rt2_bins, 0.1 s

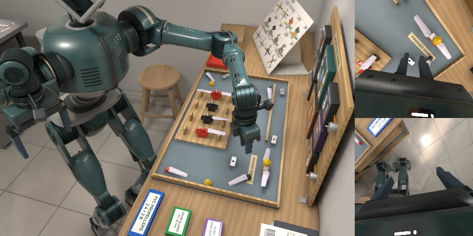R 280 -302 1059, 0 0 -100, 4 -100 0, 110. L 570 184 862, 7 13 -99, 84 -54 -1, 26. Base. Camera 910 -468 1589, -54 54 -65, 73 69 -3

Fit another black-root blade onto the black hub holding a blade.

0 128 128 128 128 128 128 0 139 119 123 129 128 132 195 128 128 128
